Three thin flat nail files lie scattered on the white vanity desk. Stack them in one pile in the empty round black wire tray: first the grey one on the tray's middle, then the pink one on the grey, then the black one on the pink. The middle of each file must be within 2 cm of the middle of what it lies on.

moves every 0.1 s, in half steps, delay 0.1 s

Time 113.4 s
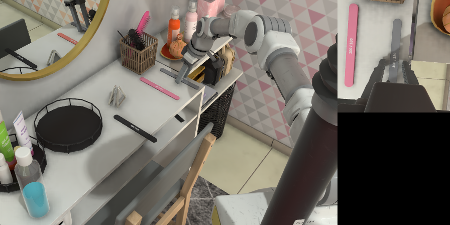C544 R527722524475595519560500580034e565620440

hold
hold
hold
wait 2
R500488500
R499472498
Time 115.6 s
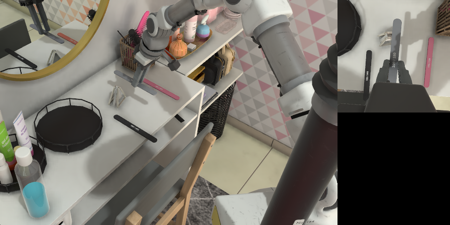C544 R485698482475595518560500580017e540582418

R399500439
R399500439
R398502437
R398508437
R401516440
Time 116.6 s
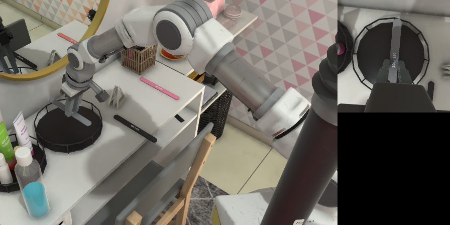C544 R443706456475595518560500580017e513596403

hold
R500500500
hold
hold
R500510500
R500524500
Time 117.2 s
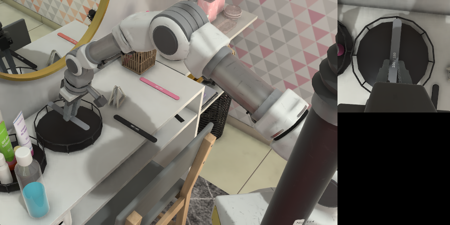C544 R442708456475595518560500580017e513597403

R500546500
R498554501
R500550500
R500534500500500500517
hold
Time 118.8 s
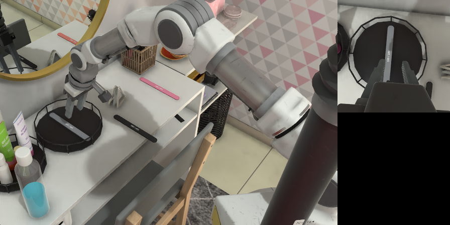C544 R448702460475595519560500580034e517591405

R585466564496500495500e549472534
R592490570496500495500
R595498571497500493500
R598500573497500493500
R596500572495500494500
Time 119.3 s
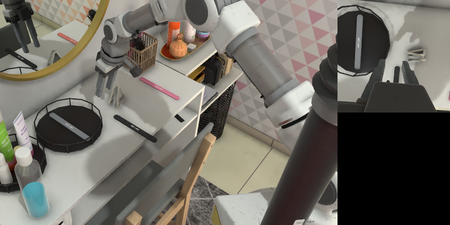C544 R470697477480597515560500580034e530587414

R595500571496500495500
R596502572496500495500
R595502571497500495500
R596504572497500495500
R592512570497500495500
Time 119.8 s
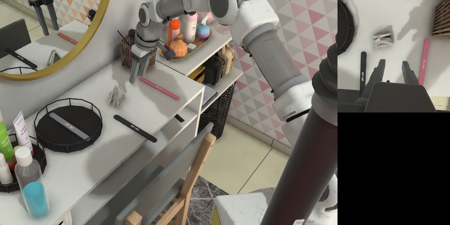C544 R493698495484598512559500580034e542591425

R589526569496500495500
R575544557
R558558544499500498500
R533554524
R514540511
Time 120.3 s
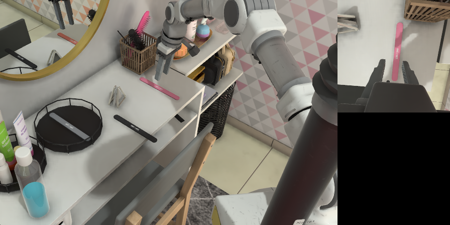C544 R510708507486599510559500580034e550603433

hold
R500508500
hold
hold
R495510504
R492524506
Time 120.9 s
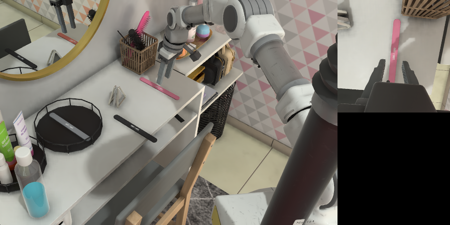C544 R510711508486598510559500580034e550606434

R489544510
R489554510
R492550506
R495536503
R498516501
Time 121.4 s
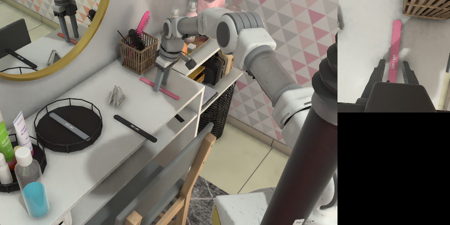C544 R508722509486599510559500580034e548617435

hold
R500502500500500500466
hold
hold
hold
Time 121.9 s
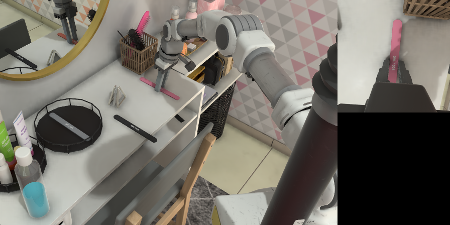C544 R508722510486598510559500580017e548618435

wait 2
R500490500
R499472498
R496440497
R493416490
R484400475
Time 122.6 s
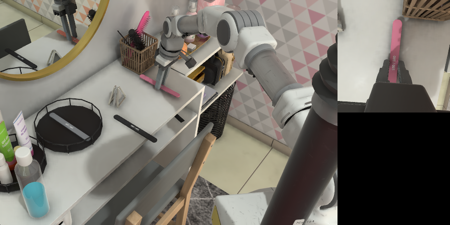C544 R508715509486598511560500580017e548609434

R473402457
R456430434
R441462417
R423490410
R412498415
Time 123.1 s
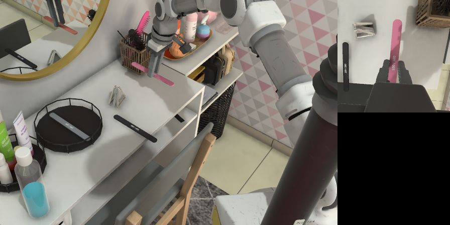C544 R498698495486598511560500580017e543590424

R406500422
R403500428
R401500434
R400502436
R396502438
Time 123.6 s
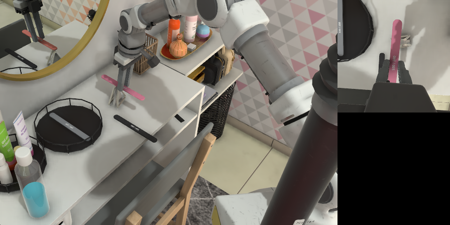C544 R475698477486599510559500580017e529589415

R393502437
R396506438
R399516439
R412532448
R425544458
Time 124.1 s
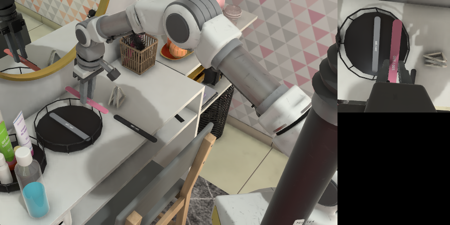C544 R449700462486599510559500580017e515598406

R455546475
R479536488
R495522498
hold
hold
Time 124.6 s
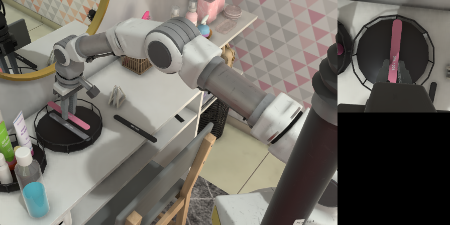C544 R441708457486598510559500580017e511606405

hold
R500510500
R500522500
R502542499
R500550500
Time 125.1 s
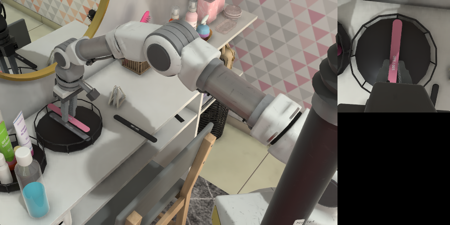C544 R441712457486599510559500580017e510609405

R500544500
R498530501500500500517
R500514500
hold
hold
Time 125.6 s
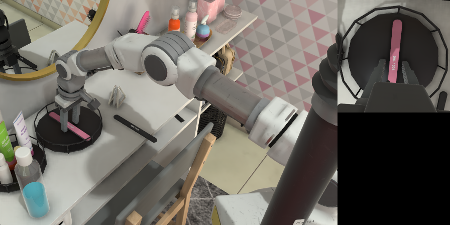C544 R441719457486599510559500580034e510614406

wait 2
R501488502
R505470502
R519442502
R540426501
R572432502
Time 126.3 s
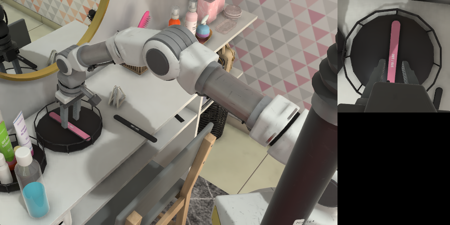C544 R445710457486598510560500580034e512604406

R598452503
R619476504e557408504
R622490505
R623502504
R623508504
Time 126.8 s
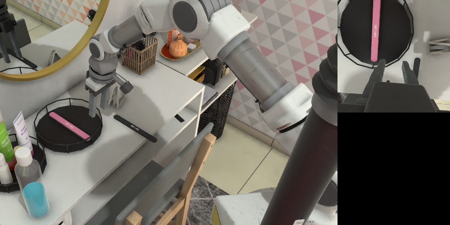C544 R469703458486598511560500580034e526583408

R612520503
R598530503
R563534503
R536532501
R511520499
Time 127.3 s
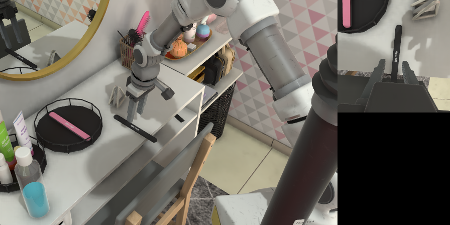C544 R492710459486598510559500580034e535579413

hold
hold
hold
R495510504
R493524508
